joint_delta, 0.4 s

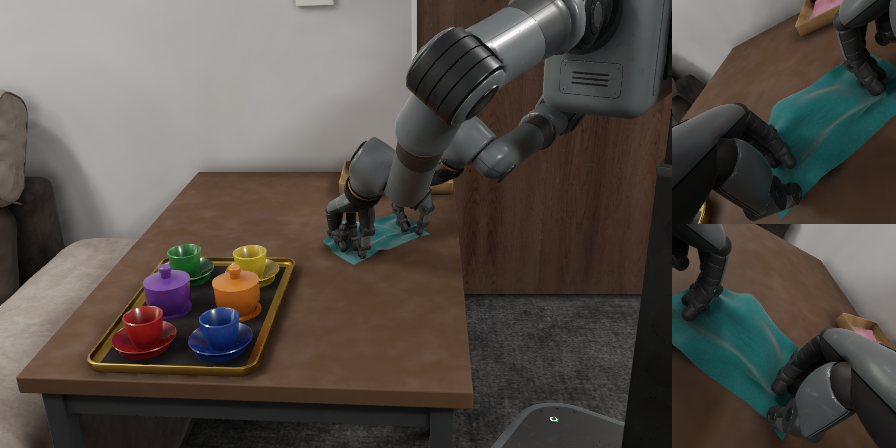R joints 30 8 -84 99 -8 -96 100, 369 136 17, 1 5 -100, 99 -14 0, 18, tips 17 31 124, 25 60 125, 6 71 124, -13 40 67. L joints -3 87 -50 125 8 -23 65, 403 277 18, -1 -4 -100, -93 36 0, 22, tips 17 -30 123, 25 -62 125, 6 -75 125, -13 -40 67. Torso joints 659. Base. Camera -338 1290 584, 57 -73 -38, -80 -60 -4

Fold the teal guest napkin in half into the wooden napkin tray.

R496496495499498497503490t500506500i499492499m500500500r500500501 L486504505502492504506492t500495500i500508500m500501499r500500500 B500500500
